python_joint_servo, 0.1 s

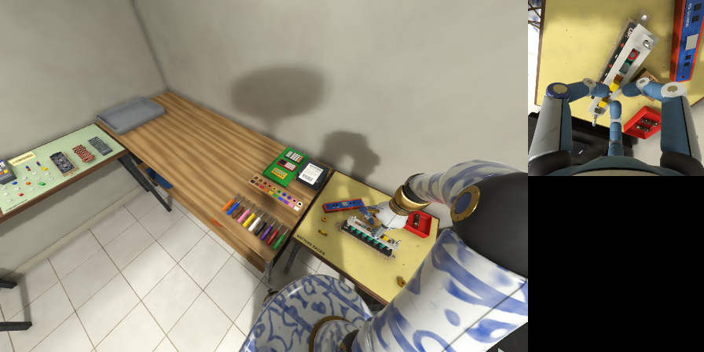R joints -20 20 -19 118 9 43 -4, 452 25 889, 0 0 -100, 100 -1 0, 21, tips 0 -18 133, 17 9 132, -17 9 133. Torso joints 486. Base. Camera 2 196 1505, 51 38 -77, 59 -81 0
arm.servo_j([-0.357, 0.350, -0.337, 2.058, 0.163, 0.753, -0.067])
arm.gripper.move(0.021)
arm.move_thumb(0.000, -0.018, 0.133)
arm.move_index(0.017, 0.009, 0.132)
arm.move_middle(-0.017, 0.009, 0.133)
torso.move(0.486)
base.move(0.000, 0.000, 0.000)

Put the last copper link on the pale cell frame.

arm.servo_j([-0.437, 0.289, -0.333, 2.086, 0.128, 0.784, 0.039])
arm.gripper.move(0.022)
arm.move_thumb(0.000, -0.019, 0.133)
